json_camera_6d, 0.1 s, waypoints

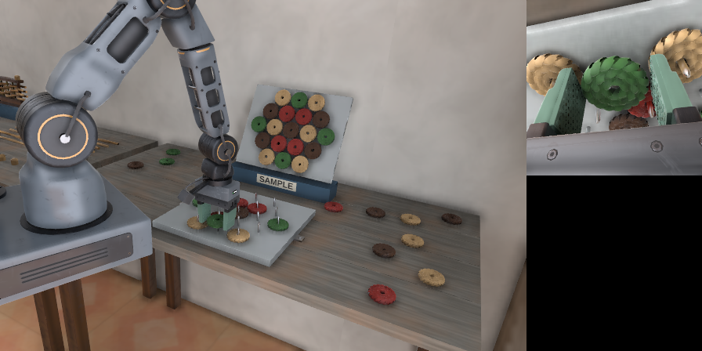R -115 108 979, -6 93 37, -89 -22 41, 59. Base. Camera 524, 6 -93 -37
{"arm": {"position": [-0.115, 0.108, 0.979], "rotation": [-0.459, 0.306, -0.834, -0.886, -0.221, 0.407], "gripper": 0.059}, "base": [0.000, 0.000, 0.000]}

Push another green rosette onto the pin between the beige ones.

{"arm": {"position": [-0.115, 0.108, 0.979], "rotation": [-0.460, 0.310, -0.832, -0.886, -0.215, 0.410], "gripper": 0.062}, "base": [0.000, 0.000, 0.000]}
